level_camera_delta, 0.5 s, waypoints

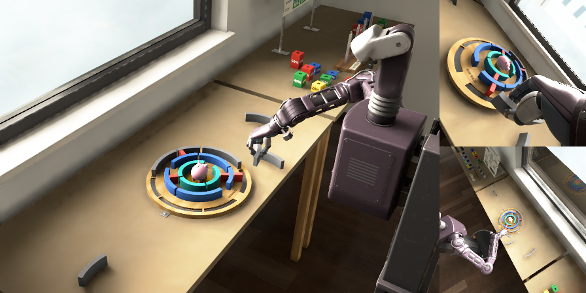R 157 938 1335, -2 100 2, -97 -2 24, 10, tips 12 28 104, 19 51 105, 5 51 105, -8 34 53, -16 30 49. Base. Camera 1847, 2 56 82, 100 -3 0

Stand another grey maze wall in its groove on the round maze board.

R457512442501492500490t501513495i500494498m500494497r500500500l501500500 B500500500
